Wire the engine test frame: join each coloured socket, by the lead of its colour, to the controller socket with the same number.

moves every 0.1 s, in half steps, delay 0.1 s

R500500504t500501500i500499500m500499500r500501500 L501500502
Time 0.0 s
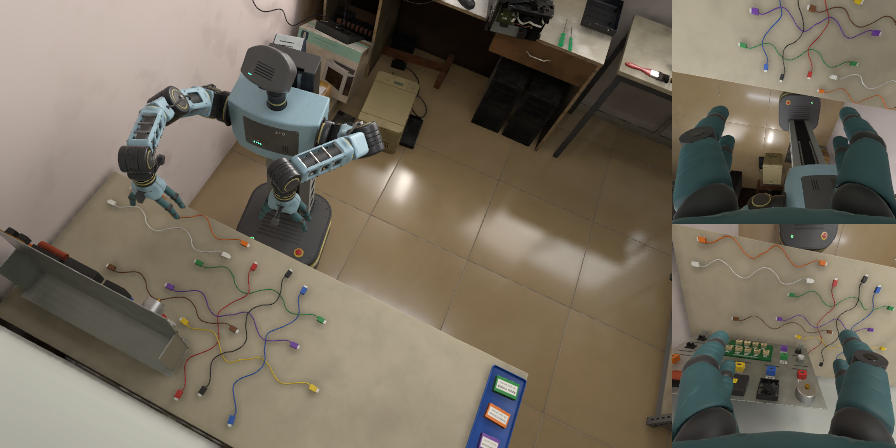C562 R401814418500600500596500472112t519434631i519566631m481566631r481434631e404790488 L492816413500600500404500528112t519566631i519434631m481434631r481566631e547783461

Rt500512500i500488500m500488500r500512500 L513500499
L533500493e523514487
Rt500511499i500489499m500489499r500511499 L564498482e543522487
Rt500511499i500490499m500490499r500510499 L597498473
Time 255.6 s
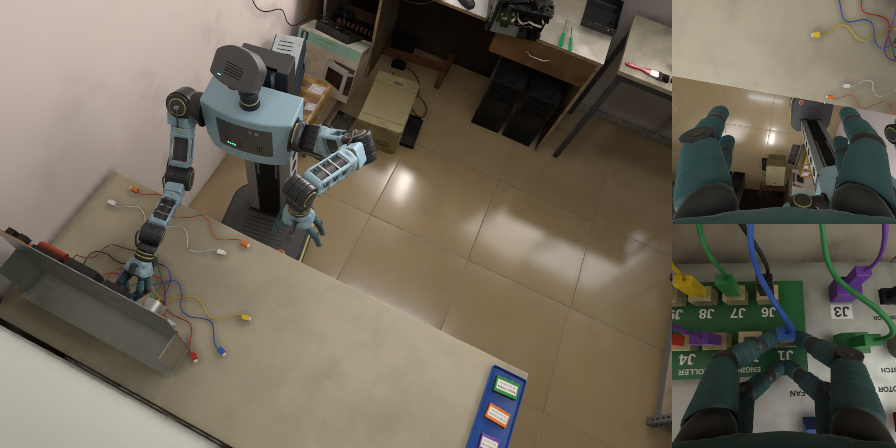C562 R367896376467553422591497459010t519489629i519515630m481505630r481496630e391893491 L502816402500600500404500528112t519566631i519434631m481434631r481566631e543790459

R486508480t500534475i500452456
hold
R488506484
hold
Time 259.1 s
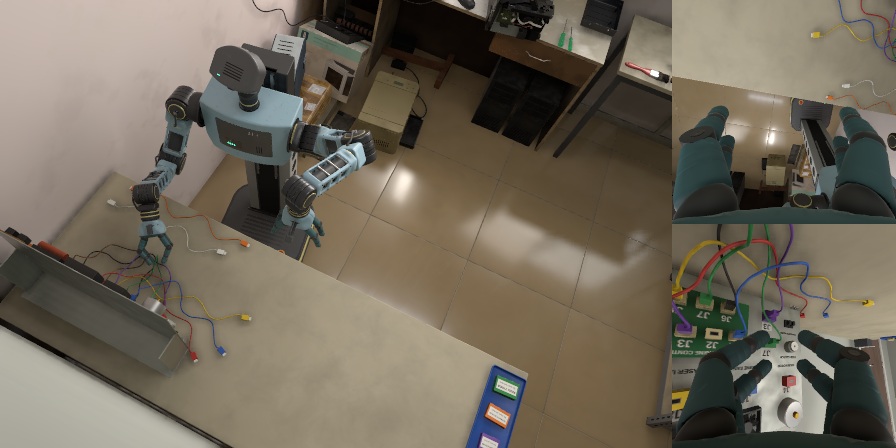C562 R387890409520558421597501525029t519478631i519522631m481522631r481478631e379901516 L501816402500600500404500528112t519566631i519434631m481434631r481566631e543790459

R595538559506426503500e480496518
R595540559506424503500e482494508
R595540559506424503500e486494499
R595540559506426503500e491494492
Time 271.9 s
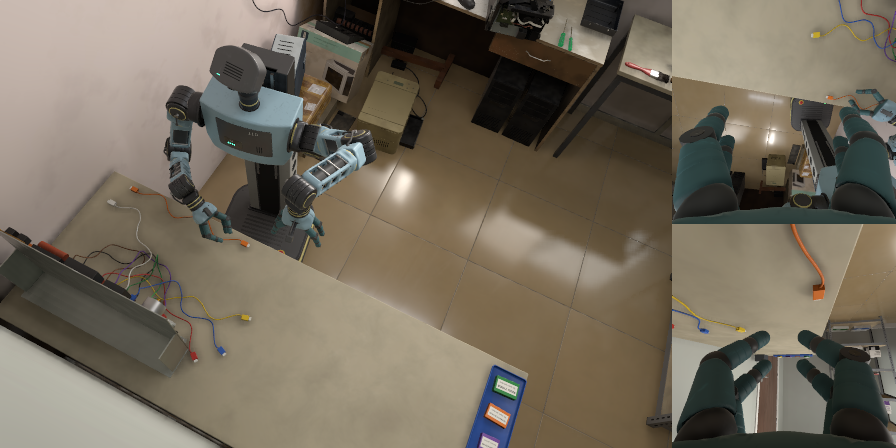C562 R437903440561564454559501581028t518478631i519522631m481522631r481477631e383904529 L501816402500600500404500528112t519566631i519434631m481434631r481566631e543790459

R548510524503476501500
hold
hold
hold
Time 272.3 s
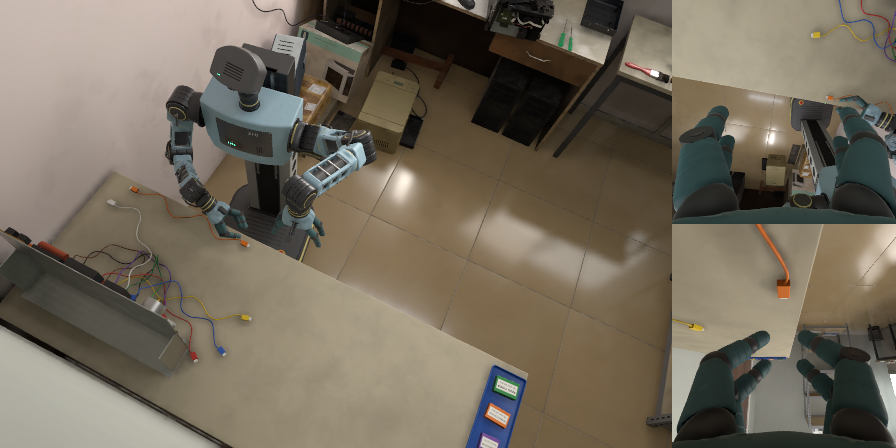C562 R448905445568566466544500590028t518478631i519522631m481522631r481477631e385905526 L502816402500600500404500528112t519566631i519434631m481434631r481566631e543790459

R499500503
hold
R501508502499500498500
R504522500497500495500
R508544498495502491500
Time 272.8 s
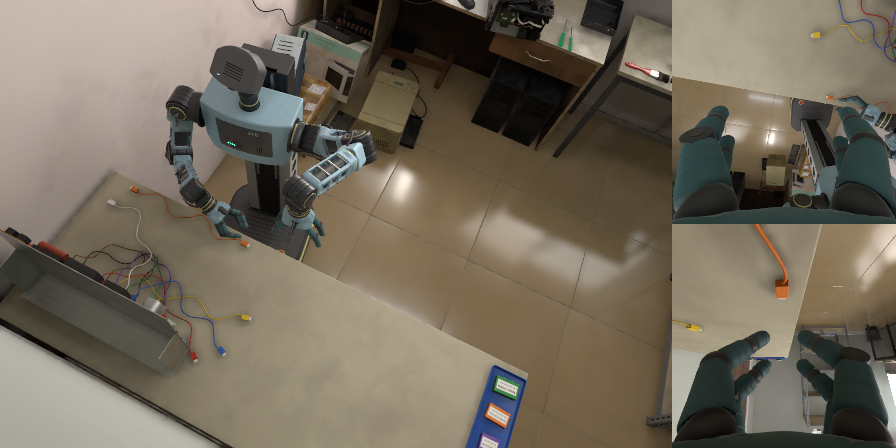C562 R448906445568565467544500590028t518478631i519522631m481522631r481477631e384905526 L502816402500600500404500528112t519566631i519434631m481434631r481566631e543790459

R509564495493502488500e510502542
R510572494493502488500
R510570494494502490500
R511560496496502493500t500505500i500496500m500495500r500505500
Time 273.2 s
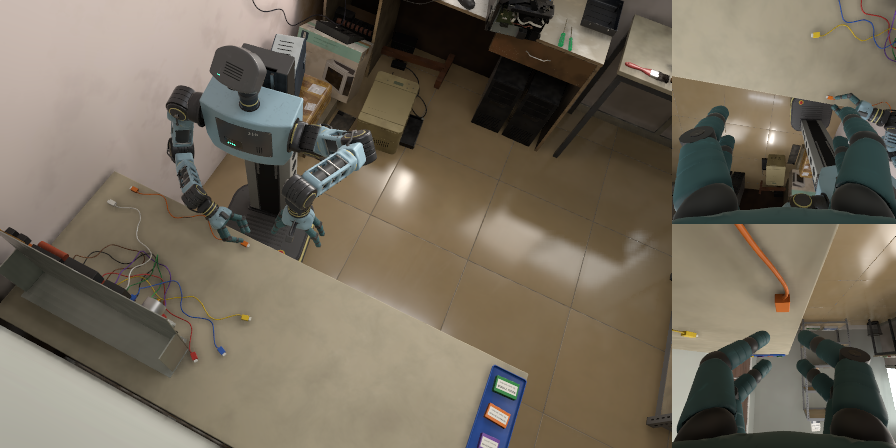C562 R450915444572560465544500590028t518478631i519522631m481522631r481477631e385905532 L502816402500600500404500528112t519566631i519434631m481434631r481566631e543790459

R511548496
R508532498t500505500i500496500m500495500r500505500
Rt500505500i500496500m500495500r500505500
Rt500505500i500496500m500495500r500505500
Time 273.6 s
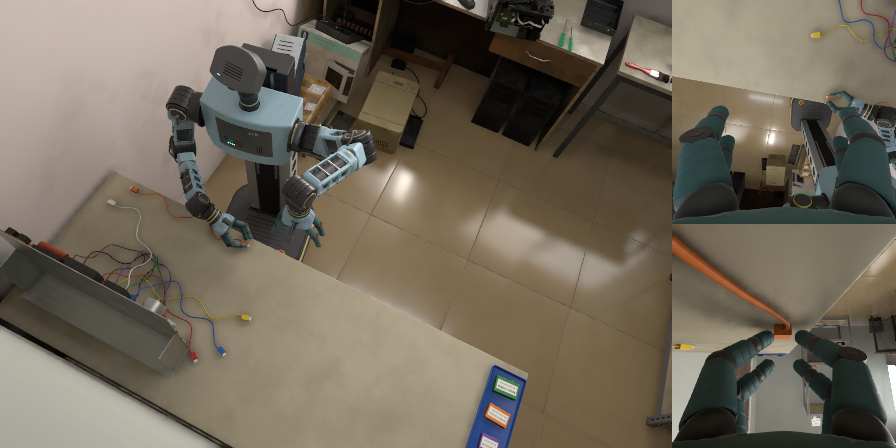C562 R452924443573557463545500589020t518483631i519519631m481518631r481482631e387905534 L502816402500600500404500528112t519566631i519434631m481434631r481566631e543790459

Rt500505500i500496500m500495500r500505500
Rt500499500i500501500m500495500r500505500
Rt500499500m500495500r500505500
R500500500m500495500r500505500
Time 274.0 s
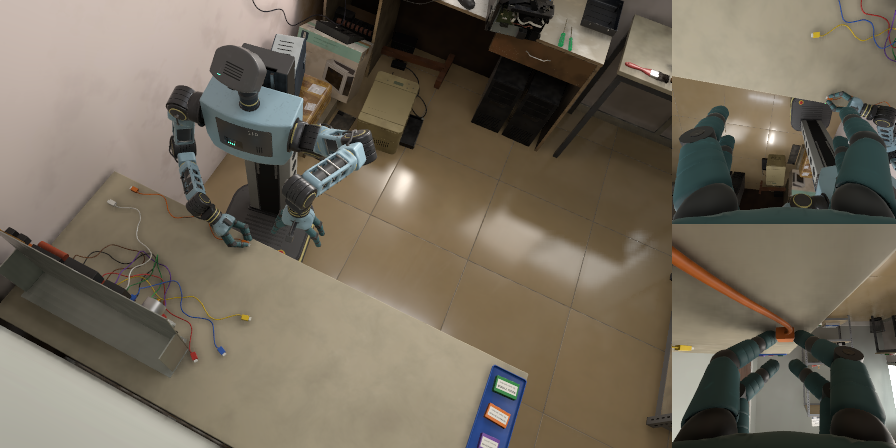C562 R452924443573557463545500589016t518486631i519517631m481512631r481487631e387905534 L502816402500600500404500528112t519566631i519434631m481434631r481566631e543790459

Rm500495500r500505500
Rm500495500r500505500
R499498503t500508497i500488496m500489495r500511495
Rt500524488i500466482m500469478r500531478
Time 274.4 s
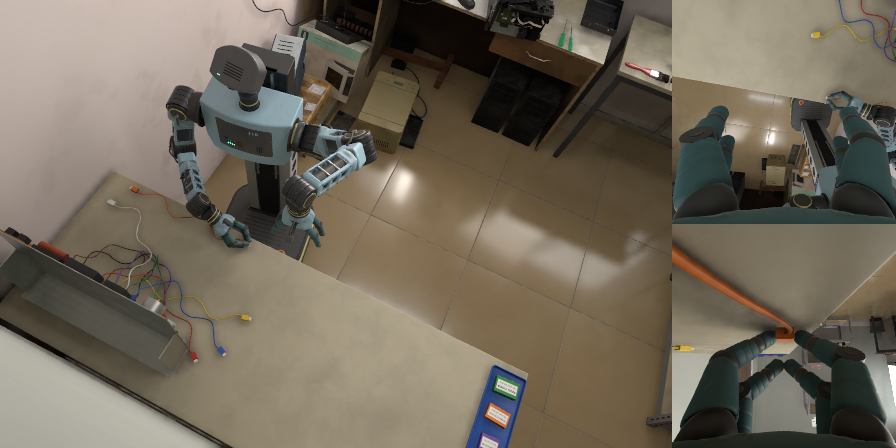C562 R452924443573557463545500589017t518485631i519518631m481507631r481493631e387905534 L502816402500600500404500528112t519566631i519434631m481434631r481566631e543790459

Rt500534477i500453463m500458458r500543458
R499492503t500528482i500459471m500463467r500537467
R496486505t501521488i500466479m500470477r500531476
R494472506t501516493i500472485m500476484r500524484
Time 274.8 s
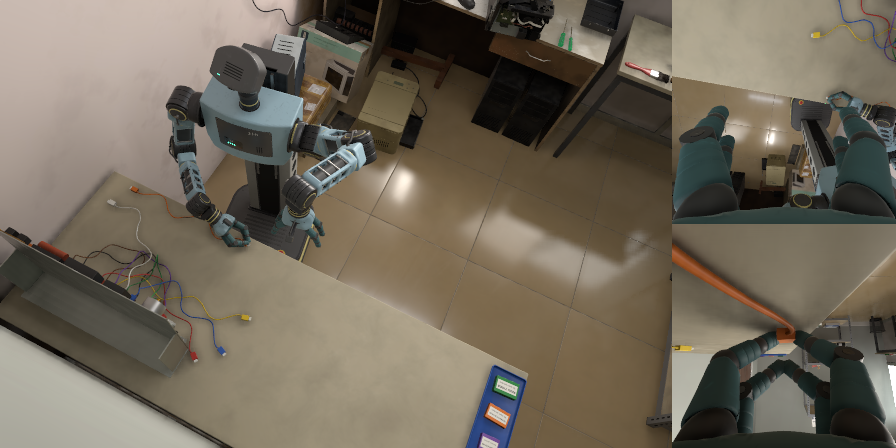C562 R452924443573558463545500589011t518489629i519516630m481504630r481495630e387905534 L502816402500600500404500528112t519566631i519434631m481434631r481566631e543790459

R490456506e497500499
R488450507e498500497
R488452507
R492464507
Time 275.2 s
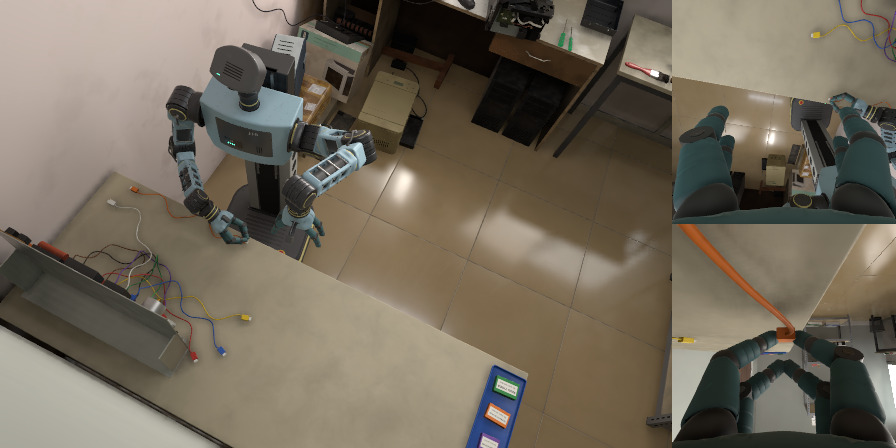C562 R451918443573558463545500589012t519488630i519516630m481505630r481495630e386905534 L502816402500600500404500528112t519566631i519434631m481434631r481566631e543790459

hold
hold
hold
hold
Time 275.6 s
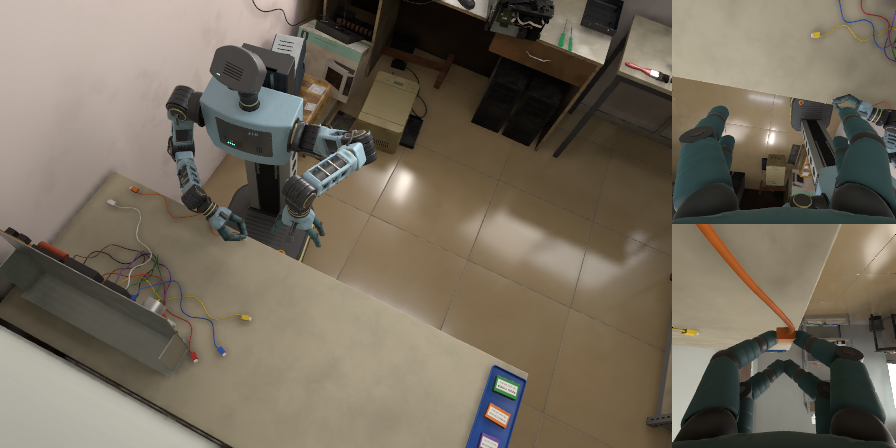C562 R450914444573558463545500589012t519488630i519516630m481505630r481495630e385905533 L502816402500600500404500528112t519566631i519434631m481434631r481566631e543790459

R477494497497508499500
R451488491497516499500
R413480480497528499500e483496526
R384474474499538498500e480494530
R362470468498546497500t499519491i501469483m500473481r500527481e481494531
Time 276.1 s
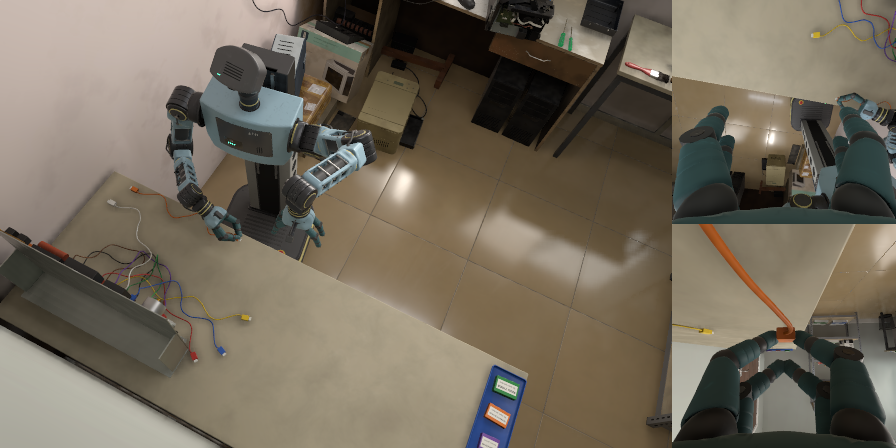C562 R443912442570557457552501586012t519488630i519516630m481505630r481495630e383904535 L502816402500600500404500528112t519566631i519434631m481434631r481566631e543790459

R352466466496550498500t499523487i501464477m500468475r500532475e482492529
R349466464496552498500t500526485i501460472m500464470r500536470e486494520
R349464464497554499500t500529481i501456465m500461463r500539463e488494511
R349466464499554498500t501532478i501453459m500458457r500542457e491496500
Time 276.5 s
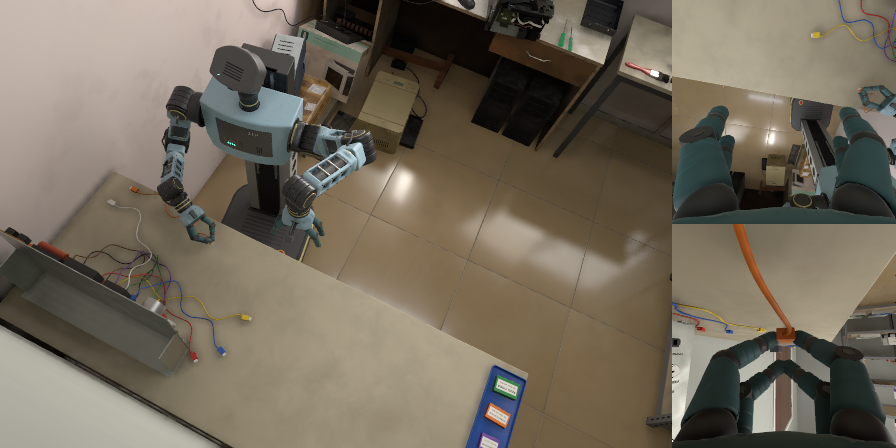C562 R419907435557555439573500569011t518488630i519516630m481504630r481495630e380903540 L501816402500600500404500528112t519566631i519434631m481434631r481566631e543790459

R347466465497554499500t500534475i500451453m500456451r500544451e492498491
R347466465497554499500e493500483
R346466468497554499500e492500477
R346462475497554499500e491500475
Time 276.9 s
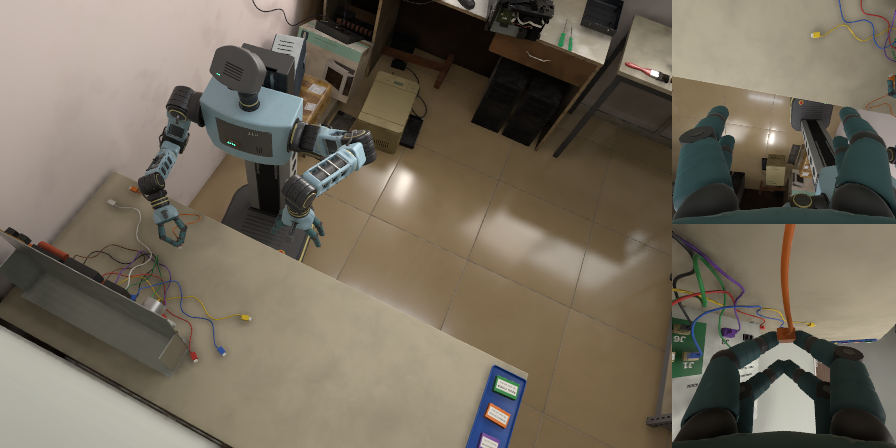C562 R393901428537554424590500544010t518489629i519516630m481504630r481495630e378903540 L501816402500600500404500528112t519566631i519434631m481434631r481566631e543790459

R345460486496554498500e491498475
R345460503497554499500e490498483
R347460511497556499500e490498483
R352464494496558500500e492498461
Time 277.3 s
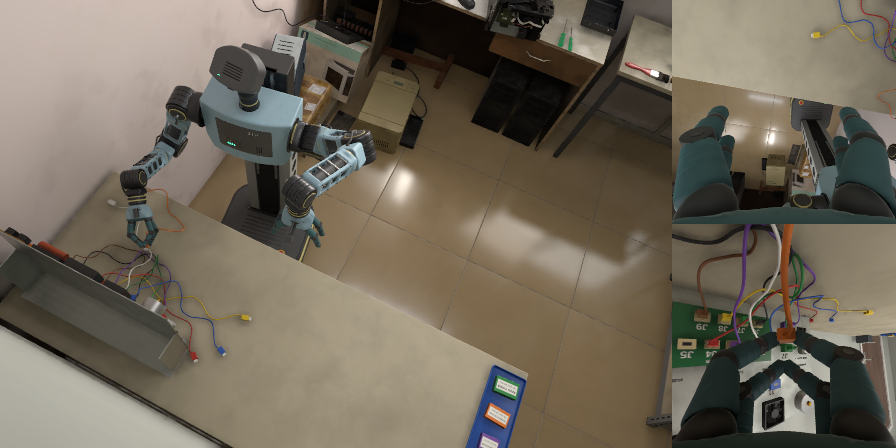C562 R367895424513553416599499515010t518489629i519516630m481504630r481495630e376902536 L501816402500600500404500528112t519566631i519434631m481434631r481566631e543790459

R360472464496562500500e494498432
R383488424497560502500e500496399
R406502395497556502500e506490381
R434522392498542501500t501533477i500451452e511486393
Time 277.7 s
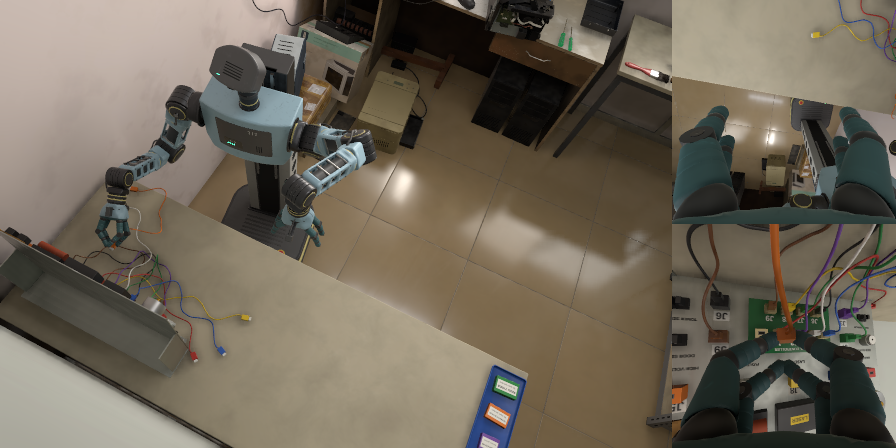C562 R342890419485551415598499481010t518489629i519516630m481504630r481495630e375902527 L501816402500600500404500528112t519566631i519434631m481434631r481566631e543790459

R453538409498528501500e512486420
R471546436e508490449
R481544458e506494469
R490530478
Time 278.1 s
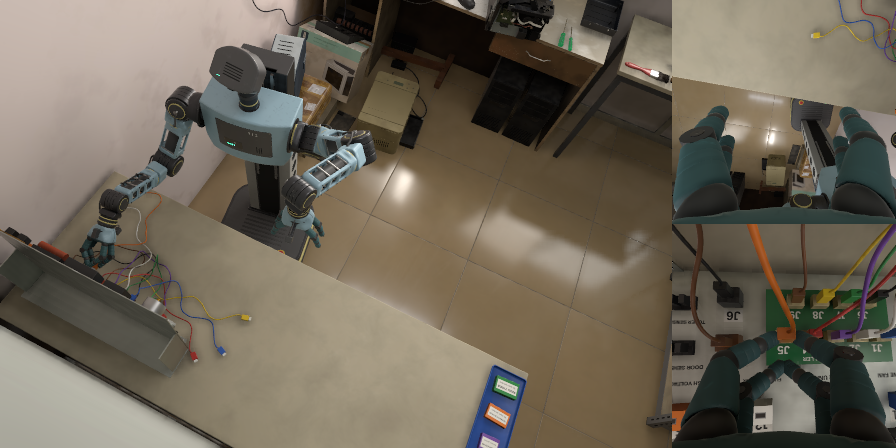C562 R332895403469550420593499463010t519489629i519516630m481504630r481495630e377900512 L501816401500600500404500528112t519566631i519434631m481434631r481566631e543790459

hold
R501504497t499531479i500452456m500458455r500543455
Rt499527484i501456464m500462464r500539464
Rt500522488i501461472m500467472r500534472
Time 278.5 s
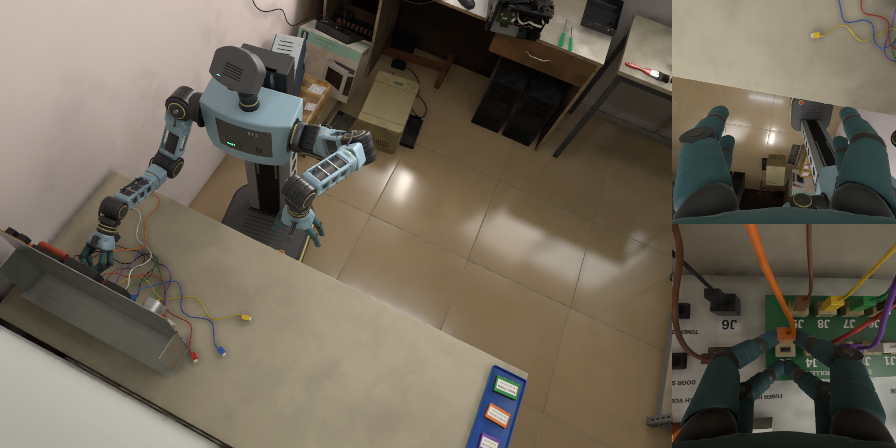C562 R331899400468550420593499462011t519489629i519516630m481504630r481495630e377899510 L501816402500600500404500528112t519566631i519434631m481434631r481566631e543790459

Rt501517492i501468480m500473480r500528480
R499492498t501514494i501471483m500476484r500524484
R498482492499500498500t500515494i501471484
R495478487
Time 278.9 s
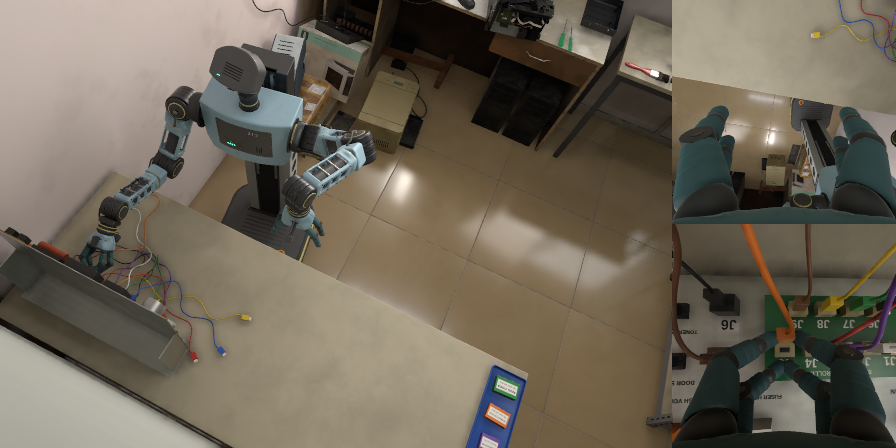C562 R331899400468550420593499462012t519488630i519515630m481505630r481495630e377899510 L501816402500600500404500528112t519566631i519434631m481434631r481566631e543790459

R493480483498500497500
R493486483
R492492486
R494496490
